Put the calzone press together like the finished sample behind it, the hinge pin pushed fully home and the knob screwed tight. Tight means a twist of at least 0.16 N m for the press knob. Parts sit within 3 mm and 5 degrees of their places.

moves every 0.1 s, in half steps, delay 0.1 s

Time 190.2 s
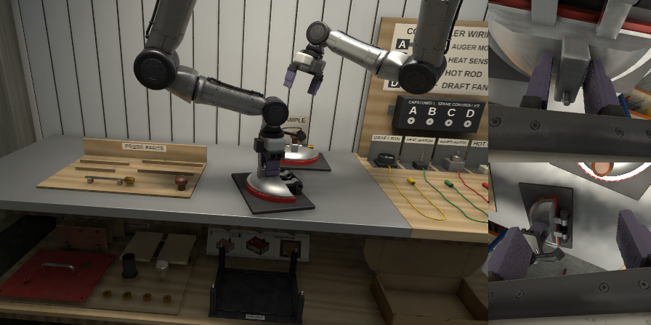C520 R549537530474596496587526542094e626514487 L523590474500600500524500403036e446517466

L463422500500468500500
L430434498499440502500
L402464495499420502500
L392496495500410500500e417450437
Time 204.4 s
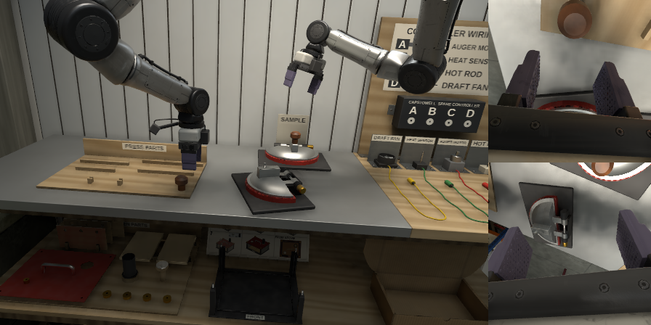C520 R549537530474596496587526542094e626514487 L467585469500600500506500600060e427497411

hold
hold
L483516500
L464536501
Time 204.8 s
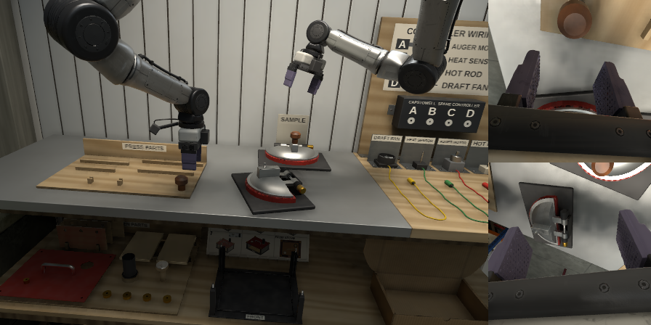C520 R549537530474596496587526542094e626514487 L467585469500600500506500600060e427497411

L459550502
L468554504
L482550501
L491542498
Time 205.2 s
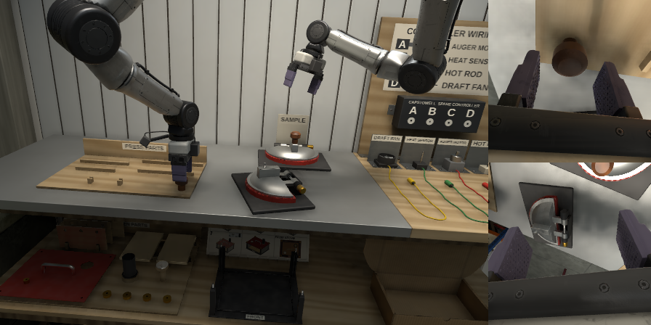C520 R549537530474596496587526542094e626514487 L459595469500600500506500600060e427498413

L498526499
hold
L499500502
L500498500500500500460
L500500500500500500460
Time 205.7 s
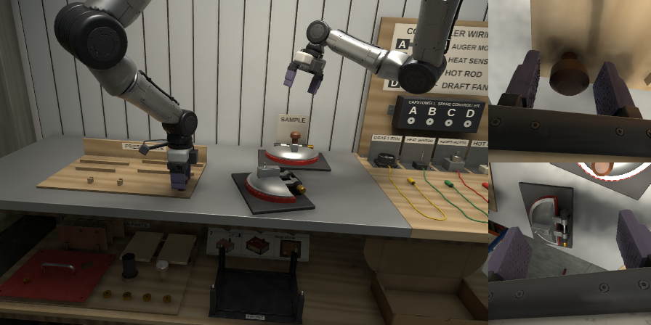C520 R549537530474596496587526542094e626514487 L459600469500600500506500600060e429501414

L500500500500500500460
hold
L500500500500500500460
L500500500500500500460
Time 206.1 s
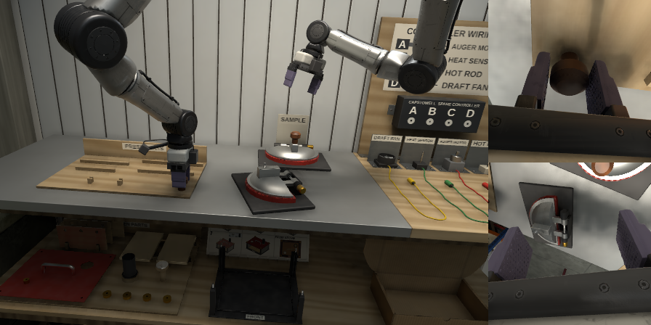C520 R549537530474596496587526542094e626514487 L459600469500600500506500600038e429501414

hold
hold
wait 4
L500472500e483484500
L504442501
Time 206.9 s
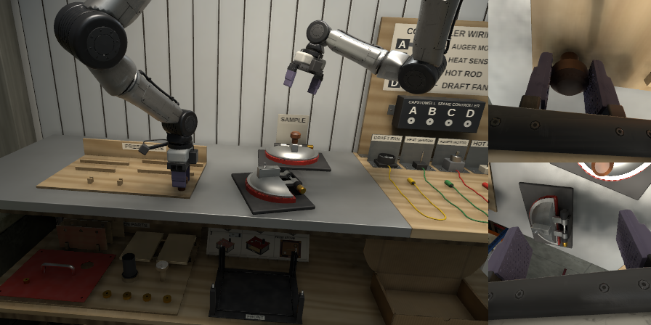C520 R549537530474596496587526542094e626514487 L459599469500600500506500600036e429501414

L523418502
L550412502
L582426506e518510489
L603448509e544536495
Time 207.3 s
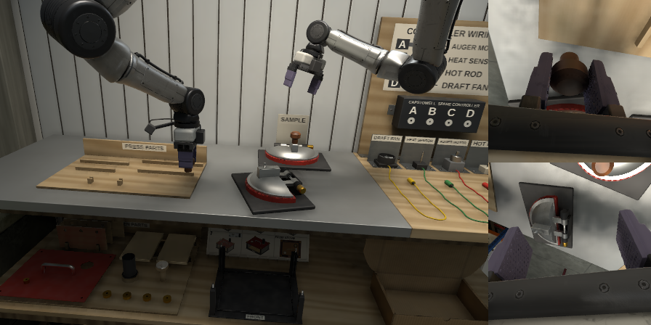C520 R549537530474596496587526542094e626514487 L466583469500600500506500600036e425495412

L619468510e567554500
L620478509e580560502
L619482510e587558507
L622480510e590556509
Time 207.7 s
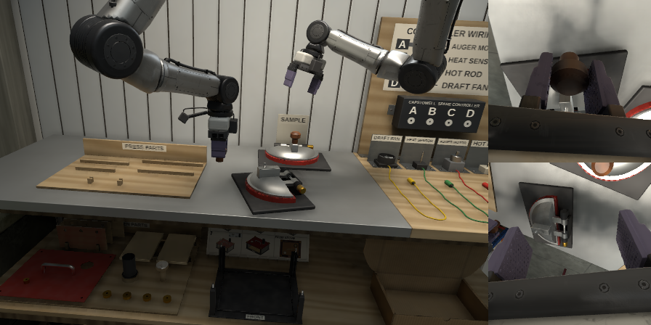C520 R549537530474596496587526542094e626514487 L492576471500600500506500600036e442508411

L619480510e592550513
L612482510e589542513
L588486508e574530514
L565488506e555520510
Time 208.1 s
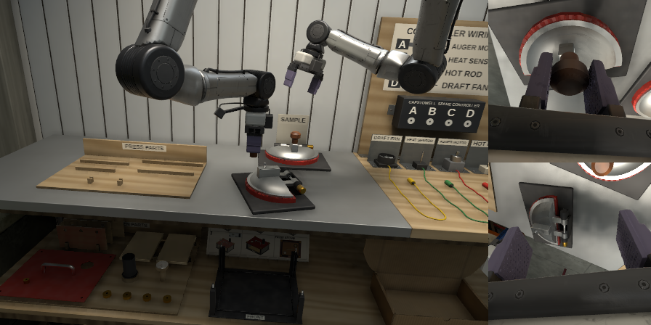C520 R549537530474596496587526542094e626514487 L513572473500600500506500600036e456515413

L533494502e528510506
hold
hold
hold
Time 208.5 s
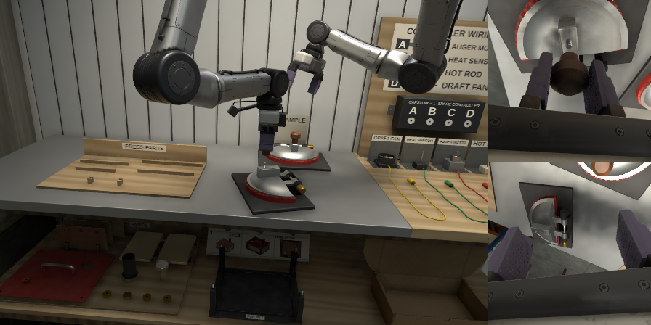C520 R549537530474596496587526542094e626514487 L519571474500600500506500600036e463518415

hold
L500518497
L498534496
L498536496
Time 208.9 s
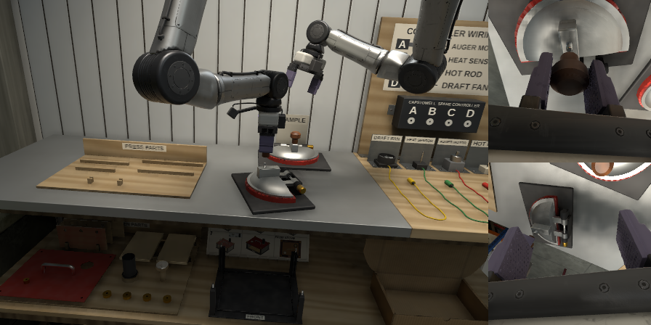C520 R549537530474596496587526542094e626514487 L519575473500600500506500600036e463518414

L498528499
L500524500
L500520500
L498512499
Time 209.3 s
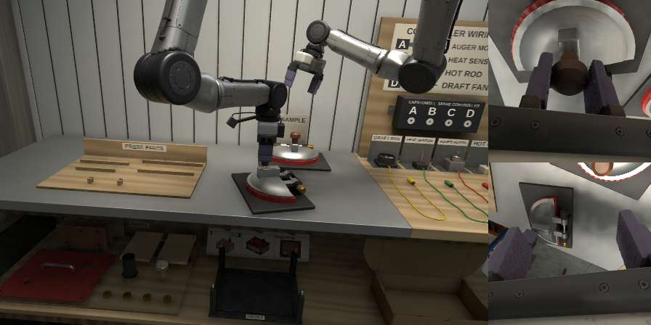C520 R549537530474596496587526542094e626514487 L519580473500600500506500600036e464518415

hold
hold
L500506500500534500500e473504527
L500506500500570500500
L500506500500600500500
